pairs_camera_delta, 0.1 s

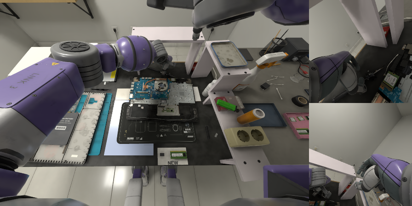R 123 -207 290, 16 7 98, 34 -94 1, 24, tips 15 28 124, 24 67 125, 6 66 125, -10 40 66. L 72 -201 649, -1 47 88, -45 79 -42, 15, tips 17 -26 107, 17 -68 108, 7 -44 74, -10 -40 66. Base. Head 0 63. Camera 500, 0 -45 -89

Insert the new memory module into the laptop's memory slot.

R: position x=+0 y=+0 z=+0 grip=-1 thumb thumb_x=+0 thumb_y=+0 thumb_z=+0 index index_x=+0 index_y=+0 index_z=+0 middle middle_x=+0 middle_y=+0 middle_z=+0 ring ring_x=+0 ring_y=+0 ring_z=+0 | L: position x=-4 y=+4 z=-17 rotation rx=+2.5 ry=+1.2 rz=-0.6 grip=+2 thumb thumb_x=+0 thumb_y=+2 thumb_z=-1 index index_x=+0 index_y=-2 index_z=+0 middle middle_x=+0 middle_y=+0 middle_z=-1 ring ring_x=+0 ring_y=+0 ring_z=+0 | head pan=+0.0 tilt=-0.1
